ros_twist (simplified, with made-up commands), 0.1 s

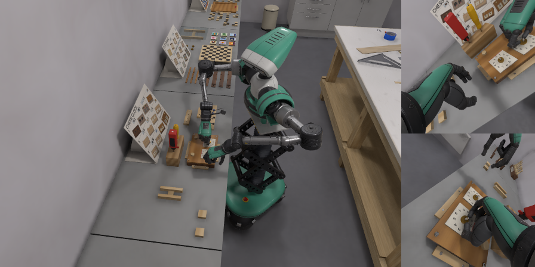R 386 117 908, 2 -1 -100, 21 98 0, 6, tips 18 32 107, 18 60 108, 7 44 63, -11 43 56, -22 42 51. L 395 352 994, 0 0 -100, -91 42 0, 44, tips 15 -17 124, 24 -77 125, 7 -77 125, -10 -40 66, -21 -39 59. Base. Camera 661 1355 2155, -14 -72 -68, -98 18 1

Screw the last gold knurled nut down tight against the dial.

right_twist: {linear: {x: -0.007, y: 0.006, z: 0.000}, angular: {x: 0.00, y: 0.00, z: 0.00}}
right_gripper: {position: 0.000}
right_thumb: {thumb_x: -0.017, thumb_y: -0.038, thumb_z: 0.022}
right_index: {index_x: -0.010, index_y: 0.030, index_z: 0.020}
right_middle: {middle_x: 0.000, middle_y: 0.000, middle_z: 0.000}
right_ring: {ring_x: 0.000, ring_y: 0.000, ring_z: 0.000}
right_little: {little_x: 0.000, little_y: 0.000, little_z: 0.000}
left_twist: {linear: {x: 0.000, y: 0.000, z: 0.000}, angular: {x: 0.00, y: 0.00, z: 0.00}}
left_gripper: {position: 0.044}
left_thumb: {thumb_x: 0.000, thumb_y: 0.000, thumb_z: 0.000}
left_index: {index_x: 0.000, index_y: 0.000, index_z: 0.000}
left_middle: {middle_x: 0.000, middle_y: 0.000, middle_z: 0.000}
left_ring: {ring_x: 0.000, ring_y: 0.000, ring_z: 0.000}
left_little: {little_x: 0.000, little_y: 0.000, little_z: 0.000}
cmd_vel: {linear: {x: 0.000, y: 0.000}, angular: {z: 0.00}}
